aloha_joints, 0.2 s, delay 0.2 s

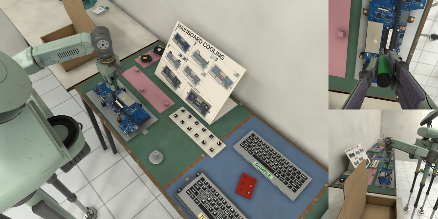R joints -100 103 72 122 69 98 52, 535 224 144, 0 0 -100, -98 -21 0, 20. Torso joints 616. Base. Camera 227 -494 974, 38 45 -81, 76 -65 0
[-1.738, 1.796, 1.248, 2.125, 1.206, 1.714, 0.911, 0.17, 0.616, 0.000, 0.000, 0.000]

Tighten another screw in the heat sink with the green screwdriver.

[-1.747, 1.818, 1.258, 2.125, 1.193, 1.693, 1.048, 0.00, 0.615, 0.000, 0.000, 0.000]
